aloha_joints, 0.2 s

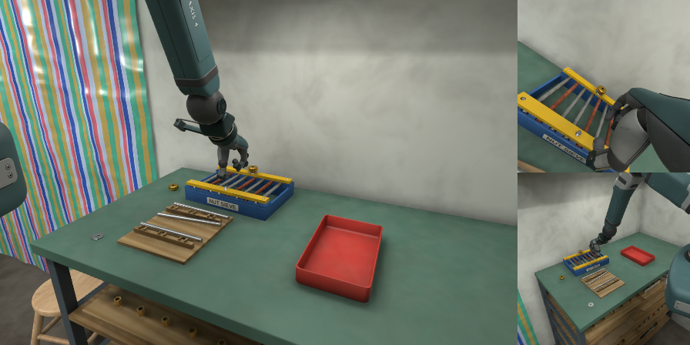R joints 21 56 100 -17 9, 634 -197 95, 9 7 -99, 88 -47 5, 21, tips 17 22 107, 17 72 108, 6 44 74. Torso joints 765. Base. Camera -112 -331 393, 93 8 -36, 9 -100 0
[0.363, 0.985, 1.745, -0.290, 0.161, 0.22, 0.017, 0.022, 0.107, 0.017, 0.072, 0.108, 0.006, 0.044, 0.074, 0.765, 0.000, 0.000, 0.000]

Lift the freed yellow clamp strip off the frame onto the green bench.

[0.368, 1.045, 1.712, -0.324, 0.157, 0.21, 0.016, 0.022, 0.107, 0.017, 0.072, 0.108, 0.006, 0.044, 0.073, 0.765, 0.000, 0.000, 0.000]
